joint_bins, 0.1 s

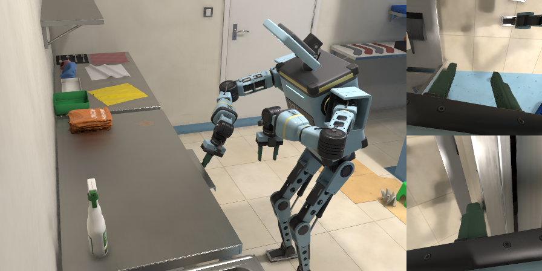R joints 96 12 -98 81 49 -70 -12, 589 -20 840, 46 0 -89, 89 2 46, 0. L joints 112 52 -91 130 -91 89 -22, 370 203 975, 0 0 -100, -98 17 0, 58. Torso joints 451. Base. Camera 1154 1586 1887, -29 -84 -46, -95 31 3

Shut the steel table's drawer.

128 127 128 127 128 128 127 0 128 128 128 128 128 128 128 134 128 128 128 128
